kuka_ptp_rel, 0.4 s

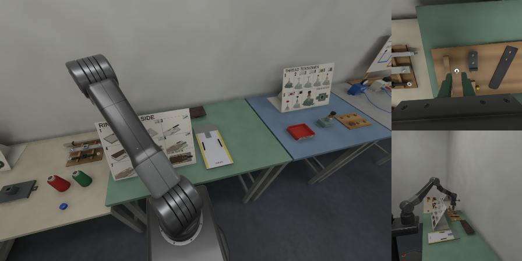R joints -28 61 59 0 60 26, 658 242 65, 0 0 -100, 4 -100 0, 20. Torso joints 529. Base. Head -14 47. Camera -90 -18 721, 66 -17 -73, -24 -97 0

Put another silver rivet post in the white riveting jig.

PTP_REL {A1 -0.03, A2 2.22, A3 0.20, A4 0.00, A5 -2.41, A6 0.04}
